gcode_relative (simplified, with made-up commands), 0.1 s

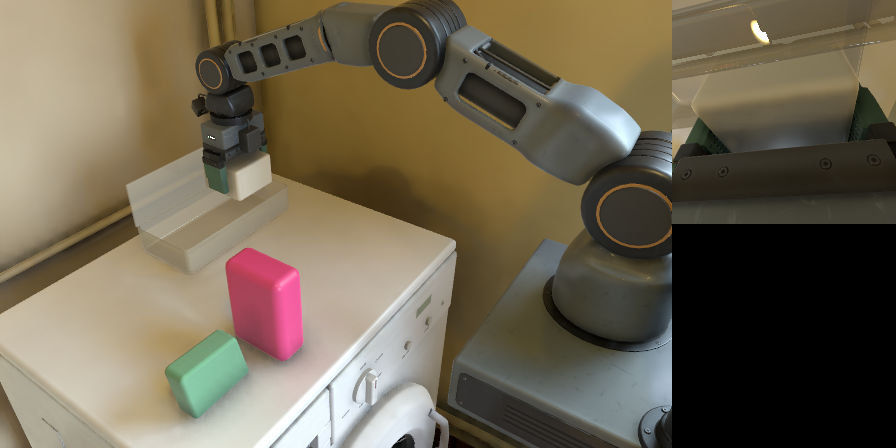R 674 31 91, 0 0 -100, -1 -100 0, 85. Camera 4 655 582, 49 -67 -55, -81 -59 -1

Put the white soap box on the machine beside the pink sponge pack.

G91 G1 X0.0 Y0.0 Z0.0 A0.0 B0.0 C0.0 S81.0
